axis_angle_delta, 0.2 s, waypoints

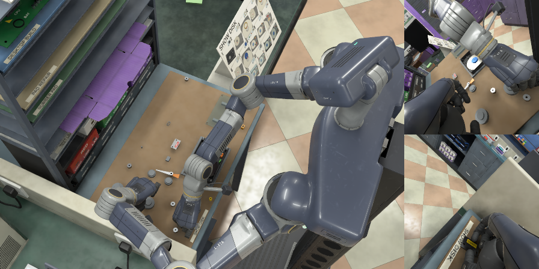R 326 228 885, 0 0 -100, -14 99 0, 8, tips 18 30 106, 18 63 108, 7 43 68, -10 40 61, -21 40 55. L 469 247 984, 0 0 -100, 18 98 0, 21, tips 17 -21 107, 17 -72 108, 6 -44 74, -10 -41 66, -22 -39 59. Base. Camera 129 654 2359, 18 -45 -88, -91 -42 3

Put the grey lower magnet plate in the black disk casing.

right position: 0.0 0.0 2.0; rotation: -0.27 0.92 -0.30 0.4; gripper: 0.0; thumb: 0.0 0.3 -0.2; index: 0.1 -0.5 -0.2; middle: 0.0 0.0 -0.2; ring: 0.0 0.0 -0.2; little: 0.0 0.1 -0.2
left position: 0.0 0.0 0.0; rotation: -0.12 -0.01 -0.99 0.5; gripper: 2.1; thumb: 0.0 -0.1 0.0; index: 0.0 0.0 0.0; middle: 0.0 0.0 0.0; ring: 0.0 0.0 0.0; little: 0.0 0.0 0.0
base: 0.0 0.0 0.1
